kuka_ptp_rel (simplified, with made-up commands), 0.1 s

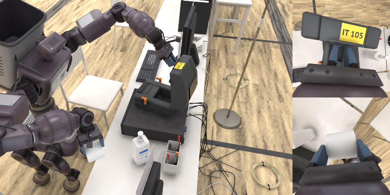R joints 129 98 -110 133 -97 76 -69, 549 -344 246, 15 -18 -97, -77 -64 0, 80. L joints 134 62 -96 85 88 -56 43, 843 141 434, 63 -16 -76, -24 -97 1, 20. Torso joints 139. Camera 938 -929 1193, -16 71 -69, 98 22 0

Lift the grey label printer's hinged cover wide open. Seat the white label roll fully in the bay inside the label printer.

R: PTP_REL {A1 0.53, A2 -0.06, A3 0.73, A4 0.01, A5 0.88, A6 0.86, A7 -0.02}
R: GRIP(69.6)
L: PTP_REL {A1 0.06, A2 0.07, A3 0.03, A4 0.04, A5 0.01, A6 -0.04, A7 -0.01}
